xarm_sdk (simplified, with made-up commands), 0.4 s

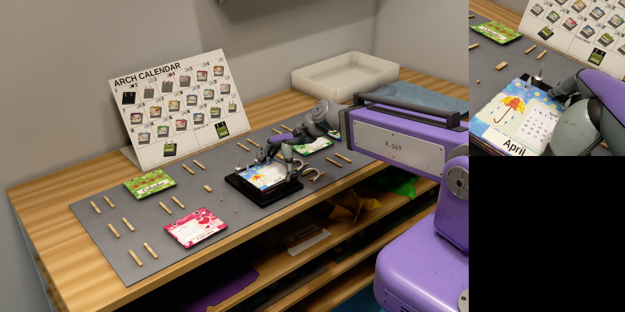R 636 -23 65, 2 37 -93, 100 5 4, 93, tips 15 -10 121, 21 100 120, 3 109 122, -13 111 116, -28 98 100. Base. Camera -208 730 785, 69 -51 -51, -62 -78 -6
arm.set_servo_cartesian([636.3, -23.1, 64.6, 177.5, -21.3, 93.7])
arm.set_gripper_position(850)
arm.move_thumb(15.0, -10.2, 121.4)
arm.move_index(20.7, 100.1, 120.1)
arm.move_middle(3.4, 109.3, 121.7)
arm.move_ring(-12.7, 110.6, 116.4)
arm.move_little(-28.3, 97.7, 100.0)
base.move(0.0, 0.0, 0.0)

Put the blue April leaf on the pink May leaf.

arm.set_servo_cartesian([636.3, -23.1, 64.8, 177.5, -21.3, 93.7])
arm.move_thumb(15.0, -11.9, 120.3)
arm.move_index(20.7, 102.2, 119.1)
arm.move_middle(3.4, 111.2, 120.6)
arm.move_ring(-12.7, 113.2, 114.8)
arm.move_little(-28.3, 100.1, 99.1)
base.move(0.0, -0.2, 0.0)
